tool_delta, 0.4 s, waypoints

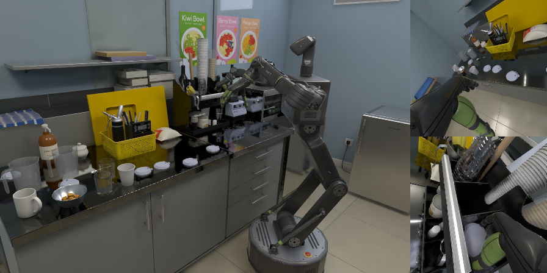R 128 453 2308, -5 99 9, -100 -5 -2, 57, tips 15 -2 125, 15 96 126, 6 45 66, -10 41 59, -22 41 54. L 151 317 1364, 0 100 0, 100 0 -2, 96, tips 15 12 123, 21 -106 124, 4 -106 125, -13 -107 122, -28 -104 102. Base. Camera 707, 1 33 94, 100 -2 0

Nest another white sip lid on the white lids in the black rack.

R501500509500500500485t501505501i499494501m500500500r500499501l501500500 L500500500 B500500500
